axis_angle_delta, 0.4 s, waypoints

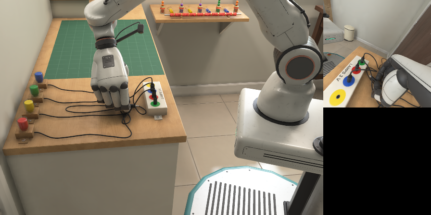R 535 116 -1, -18 -9 -98, -34 94 -2, 0, tips 25 53 154, 27 79 156, 9 62 102, -14 57 91, -30 56 82. Base. Camera 252 866 562, 18 -80 -57, -97 -25 4

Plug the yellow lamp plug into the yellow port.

position: 0.9 0.2 0.4; rotation: 0.54 -0.80 0.24 2.2; gripper: 0.0; thumb: 0.0 0.5 -0.2; index: 0.0 -0.5 -0.2; middle: 0.0 0.0 -0.7; ring: 0.0 0.1 -0.5; little: 0.1 0.1 -0.4
base: 0.0 0.0 0.0
